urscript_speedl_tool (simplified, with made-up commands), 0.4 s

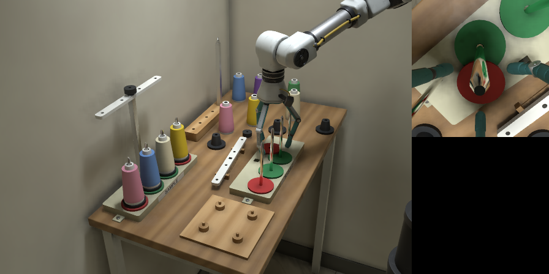R 163 673 1120, 0 100 0, -100 0 9, 80, tips 0 -47 200, 40 23 200, -40 23 199. Base. Camera 714, -2 50 87, 100 4 0

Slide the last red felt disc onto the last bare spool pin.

speedl(in_tool([0.001, 0.001, 0.008, 0.00, 0.00, 0.00]), a=5)
rq_move(138)
set_thumb([0.000, 0.000, 0.000])
set_index([0.000, 0.000, 0.000])
set_middle([0.000, 0.000, 0.000])
set_base([0.000, 0.000, 0.000])
